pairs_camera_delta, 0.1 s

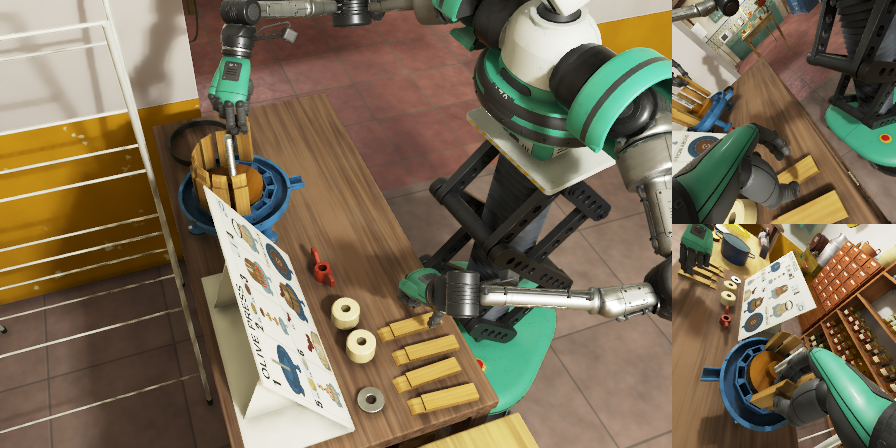R -193 -204 1276, -2 67 74, -18 73 -66, 10, tips 14 33 124, 24 58 125, 6 59 125, -10 42 56, -22 42 51. L 168 163 1166, -3 67 74, 34 70 -63, 38, tips 15 -20 125, 23 -73 126, 6 -73 126, -10 -40 66, -21 -39 59. Base. Camera 1018, 2 -67 -74

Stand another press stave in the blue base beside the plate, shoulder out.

R: position x=-4 y=+1 z=+2 rotation rx=+0.1 ry=+0.0 rz=+0.1 grip=-10 thumb thumb_x=+1 thumb_y=+7 thumb_z=-2 index index_x=-1 index_y=-4 index_z=-1 middle middle_x=+0 middle_y=-3 middle_z=-1 ring ring_x=+0 ring_y=+0 ring_z=+0 little little_x=+1 little_y=-1 little_z=+0 | L: position x=+0 y=+0 z=+0 rotation rx=-0.1 ry=+0.0 rz=+0.0 grip=+1 thumb thumb_x=+0 thumb_y=+0 thumb_z=+0 ring ring_x=+0 ring_y=+0 ring_z=+0 little little_x=+0 little_y=+1 little_z=-1 | base forward=+0 left=+0 turn_left=+0.0
